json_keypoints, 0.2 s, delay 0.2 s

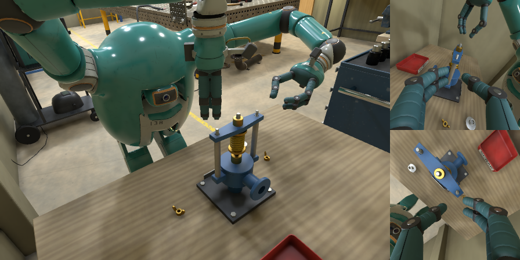R 470 -48 292, -1 0 -100, 78 -62 -1, 29, tips 0 -24 146, 12 23 147, -12 23 147. L 478 178 240, 6 -96 -29, -97 -13 22, 24, tips 0 21 146, 12 -20 147, -12 -20 147. Base. Camera 822 -314 536, -70 44 -56, 57 82 -6
{"right": {"points": [471.4, -48.2, 412.0, 451.2, -33.0, 292.1, 489.7, -63.7, 291.9], "thumb": [0.0, -23.8, 145.6], "index": [11.5, 22.6, 146.6], "middle": [-11.5, 22.6, 146.6]}, "left": {"points": [470.8, 293.1, 274.6, 456.7, 175.7, 244.5, 499.2, 181.2, 235.0], "thumb": [0.0, 21.2, 145.5], "index": [11.5, -19.8, 146.8], "middle": [-11.5, -19.9, 146.8]}, "base": [0.0, 0.0, 0.000]}

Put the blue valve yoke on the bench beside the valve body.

{"right": {"points": [476.8, -15.2, 409.2, 456.8, -0.2, 289.4, 496.0, -29.3, 289.1], "thumb": [0.0, -23.9, 145.5], "index": [11.5, 23.1, 146.7], "middle": [-11.5, 23.2, 146.6]}, "left": {"points": [476.1, 280.0, 267.6, 457.7, 160.3, 252.7, 501.8, 162.4, 247.7], "thumb": [0.0, 21.1, 145.5], "index": [11.5, -20.3, 146.7], "middle": [-11.5, -20.3, 146.8]}, "base": [0.0, -0.1, 0.000]}
